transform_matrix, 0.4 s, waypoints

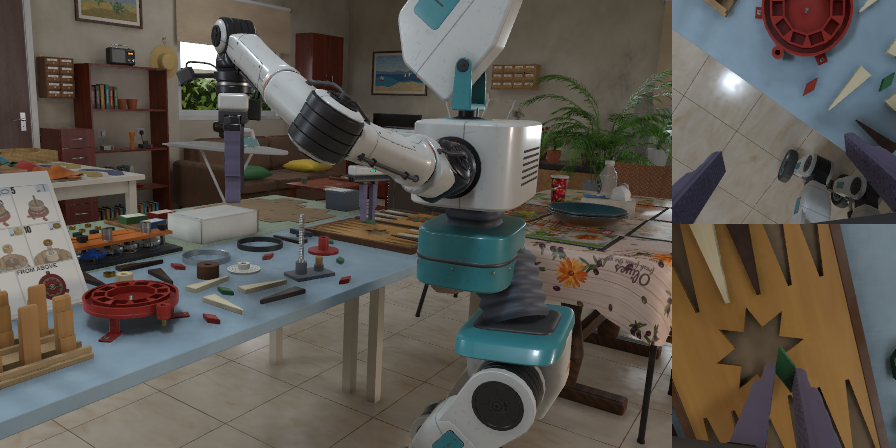R 511 -469 67, 0 1 -100, 56 83 0, 19. L 360 420 271, 0 0 -100, 56 -83 0, 128. Base. Camera -293 1272 427, 46 -87 -20, -88 -47 3
right matrix: -0.828 0.561 -0.003 0.511 0.561 0.828 0.008 -0.469 0.007 0.005 -1.000 0.067; gripper: 0.019
left matrix: 0.826 0.564 0.004 0.360 0.564 -0.826 0.001 0.420 0.004 0.001 -1.000 0.271; gripper: 0.128
base: 0.000 0.000 0.000

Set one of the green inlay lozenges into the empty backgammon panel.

right matrix: -0.847 0.532 -0.006 0.517 0.532 0.847 0.000 -0.496 0.006 -0.003 -1.000 0.046; gripper: 0.010
left matrix: 0.826 0.564 0.003 0.360 0.564 -0.826 0.001 0.420 0.004 0.001 -1.000 0.271
